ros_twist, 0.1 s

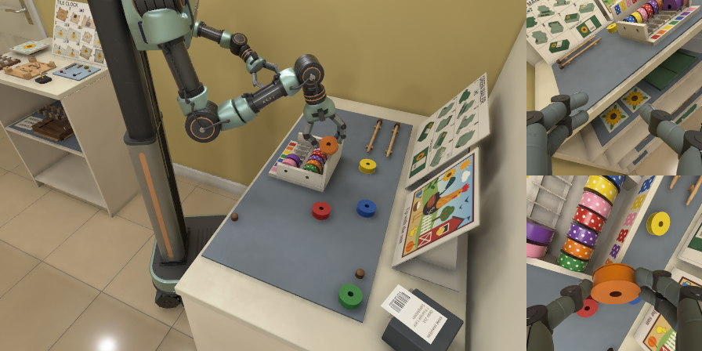R 504 -269 175, 32 -3 -95, 95 1 32, 47, tips 0 -32 145, 12 30 146, -12 34 147. L 386 239 121, 57 -67 -47, -81 -40 -43, 56, tips 0 37 146, 12 -36 147, -12 -36 147. Base. Camera 246 -1112 782, 6 75 -66, 100 -8 0

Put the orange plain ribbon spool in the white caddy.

right_twist: {linear: {x: -0.062, y: 0.178, z: -0.004}, angular: {x: 0.93, y: -0.39, z: -0.09}}
right_gripper: {position: 0.032}
right_thumb: {thumb_x: 0.000, thumb_y: 0.000, thumb_z: 0.000}
right_index: {index_x: 0.000, index_y: 0.000, index_z: 0.000}
right_middle: {middle_x: 0.000, middle_y: 0.000, middle_z: 0.000}
left_twist: {linear: {x: 0.000, y: 0.000, z: 0.000}, angular: {x: 0.00, y: 0.00, z: 0.00}}
left_gripper: {position: 0.055}
left_thumb: {thumb_x: 0.000, thumb_y: 0.000, thumb_z: 0.000}
left_index: {index_x: 0.000, index_y: 0.000, index_z: 0.000}
left_middle: {middle_x: 0.000, middle_y: 0.000, middle_z: 0.000}
cmd_vel: {linear: {x: 0.000, y: 0.000}, angular: {z: 0.00}}
